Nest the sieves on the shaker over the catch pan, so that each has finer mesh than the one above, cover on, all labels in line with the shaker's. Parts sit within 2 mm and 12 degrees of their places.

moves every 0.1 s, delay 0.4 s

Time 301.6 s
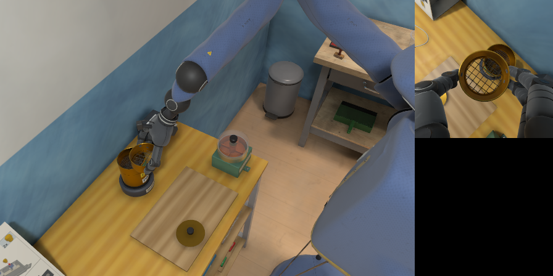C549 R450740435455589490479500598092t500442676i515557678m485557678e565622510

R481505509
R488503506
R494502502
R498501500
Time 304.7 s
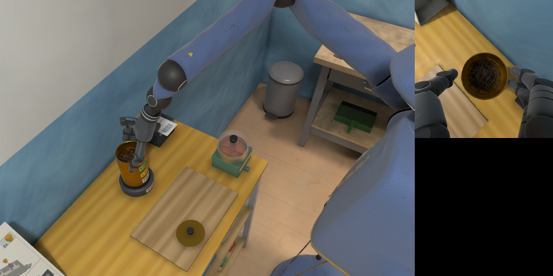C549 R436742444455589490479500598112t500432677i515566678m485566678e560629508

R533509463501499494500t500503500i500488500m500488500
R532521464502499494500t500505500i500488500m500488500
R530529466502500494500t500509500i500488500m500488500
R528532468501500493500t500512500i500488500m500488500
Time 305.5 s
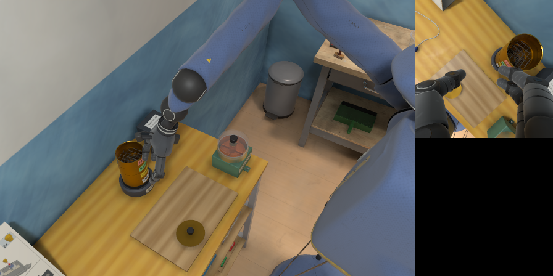C549 R458738420467594493478500598065t500452677i515539678m485538678e559616498

R526536472501499495500t500506498i500491498m500491498
R525535473501499495500t500504500i500497500m500498500
R522530476501500496500t500508499i500495499m500495499
R517523482t500517495i500489497m500489497
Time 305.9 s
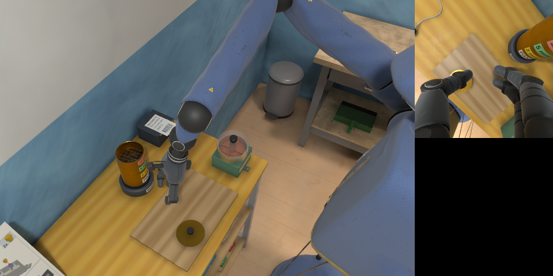C549 R470754407476597495478499597041t500466677i515530678m485530678e551622489

R510512490500500499500t500502500i500499500m500499500
Rt500497501i500504501m500504501
Rt500492503
hold
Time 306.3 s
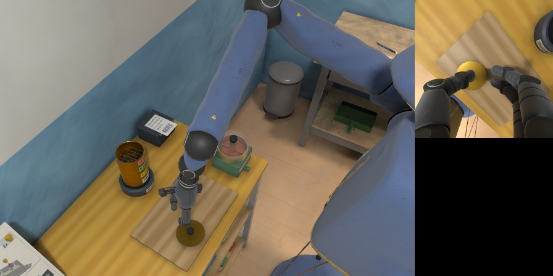C549 R480769396482598496477500597031t500472676i515525677m485525677e543631482

hold
hold
R508506492
R515513485
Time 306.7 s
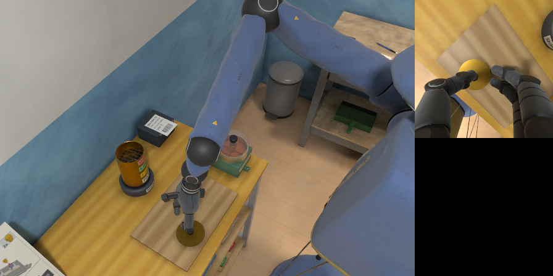C549 R482771394483598496477500597031t500472676i515526678m485526678e542633480

R515517484
R512518488
R507517493
R503513497
R502507499
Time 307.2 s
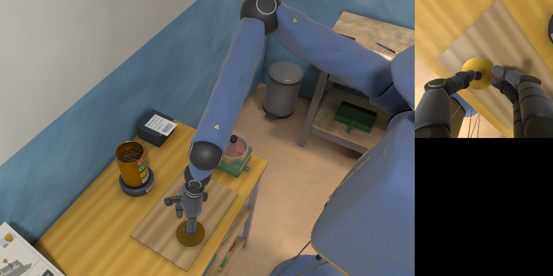C549 R485774391483598496477500597033t500471676i515526678m485527678e540635479

hold
hold
Rt500504500i500497500m500497500
Ri500496500m500496500
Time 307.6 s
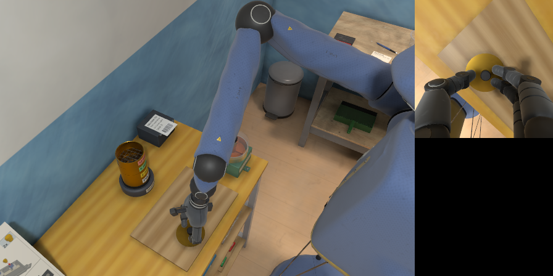C549 R488782388483598496477500597033t500471676i515526678m485527678e537640476

Rt500504500i500496500
Rt500504500i500496500m500496500
Rt500504500i500496500m500496500
Rt500504500i500496500m500496500
Rt500504500i500496500m500496500
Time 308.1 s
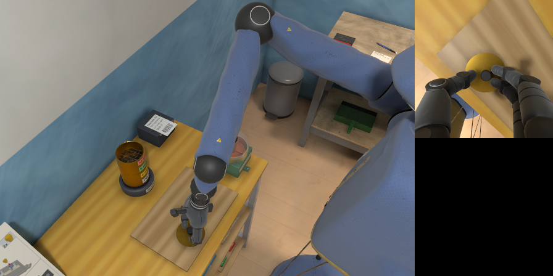C549 R488783388483598496477500597028t500474676i515524678m485525678e537640476

Rt500504500i500496500m500501500
Rt500504500i500496500
Rt500501500i500499500m500498500
Rt500505498i500496499m500494499
Rt500507497i500494498m500492498
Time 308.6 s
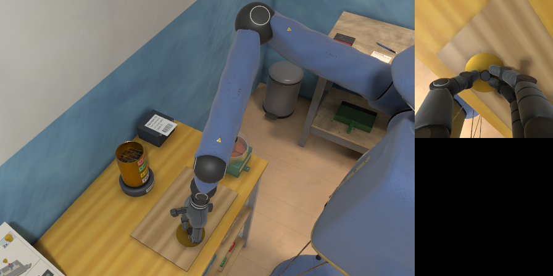C549 R488783388483598496477500597016t500480676i515519678m485519678e537640476

Rt500506497i500495498m500495498
Rt500507497i500495498m500495498
hold
Rt500508497i500495498m500494498
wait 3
R501498500
hold
hold
R501499500
hold
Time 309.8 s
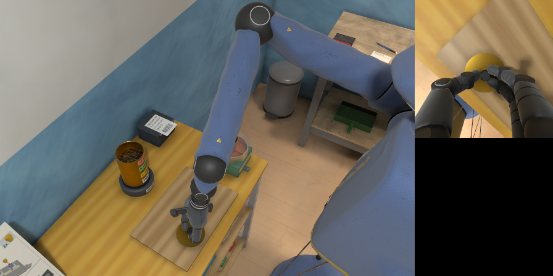C549 R488783388483598496477500597013t500482676i515516678m485518678e537640476

hold
R497482503e505488503
R493465509e511477507
R487459518t500508497i500494498m500493498e515475513
R481461525500501500500t500509497i500493498m500492498e517477517
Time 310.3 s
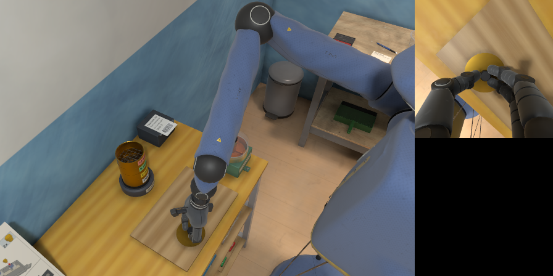C549 R488783388483598496477500597013t500482676i515516678m485518678e537640477

R477461528t500511496i500492497m500491497
R477461529
R477461528t500510496
R478461527
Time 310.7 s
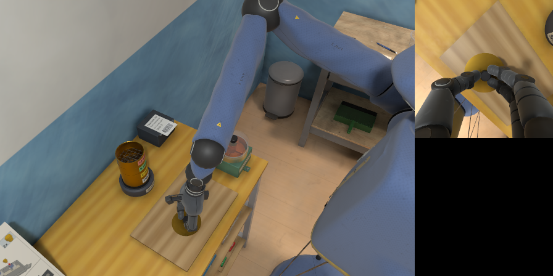C549 R484769394483598496477500597013t500482676i515516678m485518678e542632480

R477462528
R477462528
R477462528500501500500
R477462528
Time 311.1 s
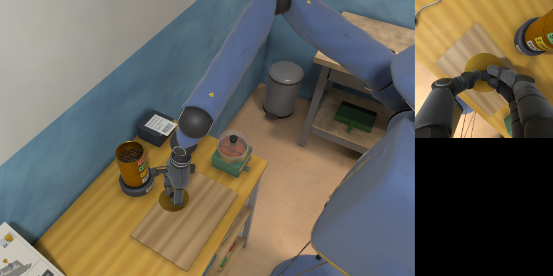C549 R473752407483598496478500597012t500483676i515516678m485518678e549622486

R474466529
R471472529
R466485529
R463499527
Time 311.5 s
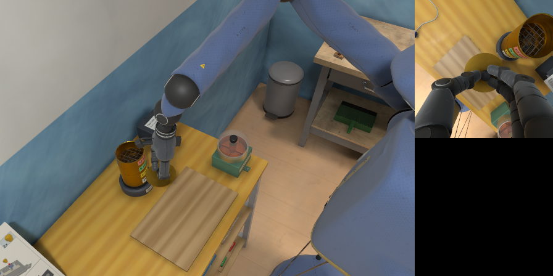C549 R463735420483598496478500598012t500483676i515516678m485518678e556614490

R467510521
R475513513
R488509505
R498502501
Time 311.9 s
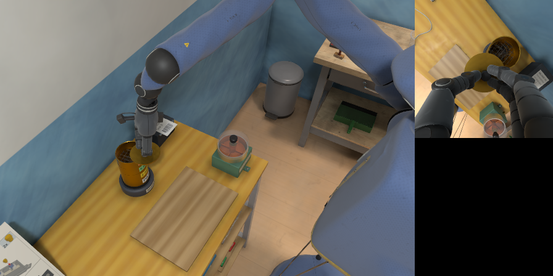C549 R449726434483598496478501598012t500483676i515516678m485518678e558611489

hold
hold
hold
hold
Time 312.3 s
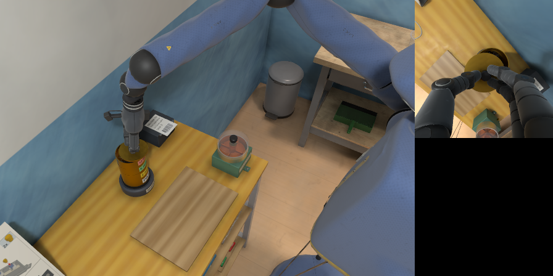C549 R439731440483599496478500598012t500483676i515516678m485518678e553617486

R500500498
hold
hold
hold
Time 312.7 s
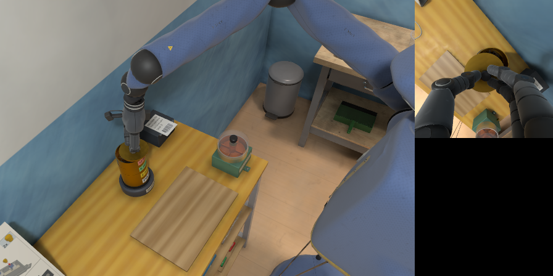C549 R440731440483598496478500598012t500483676i515516678m485518678e553617487

R495500502
R491502505
R491504506
R492505504
R495505502
